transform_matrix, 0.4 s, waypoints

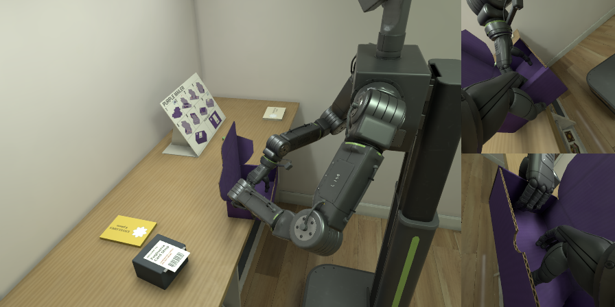R 419 5 814, 1 1 -100, 68 73 1, 58, tips 11 3 104, 18 72 105, 4 76 105, -11 76 102, -23 78 91. L 400 134 821, 0 -1 -100, -8 100 -1, 3, tips 14 -33 102, 18 -48 104, 7 -49 103, -10 -49 101, -22 -48 92. Base. Camera 145 979 1629, 31 -79 -53, -94 -32 -7
right matrix: -0.731 0.683 0.008 0.419 0.683 0.731 0.006 0.005 -0.001 0.010 -1.000 0.814; gripper: 0.058; thumb: 0.011 0.003 0.104; index: 0.018 0.072 0.105; middle: 0.004 0.076 0.105; ring: -0.011 0.076 0.102; little: -0.023 0.078 0.091
left matrix: -0.997 -0.076 -0.003 0.400 -0.075 0.997 -0.014 0.134 0.004 -0.013 -1.000 0.821; gripper: 0.003; thumb: 0.014 -0.033 0.102; index: 0.018 -0.048 0.104; middle: 0.007 -0.049 0.103; ring: -0.010 -0.049 0.101; little: -0.022 -0.048 0.092
base: 0.000 0.000 0.000

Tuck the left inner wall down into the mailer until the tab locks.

right matrix: -0.729 0.684 0.000 0.419 0.684 0.729 0.001 0.004 0.001 0.001 -1.000 0.807; thumb: 0.012 0.004 0.104; index: 0.018 0.074 0.105; middle: 0.003 0.075 0.105
left matrix: -0.997 -0.083 -0.003 0.400 -0.083 0.997 -0.001 0.136 0.003 -0.001 -1.000 0.821; gripper: 0.005; thumb: 0.014 -0.032 0.102; index: 0.018 -0.049 0.104; middle: 0.008 -0.049 0.103; ring: -0.010 -0.050 0.101; little: -0.022 -0.051 0.092
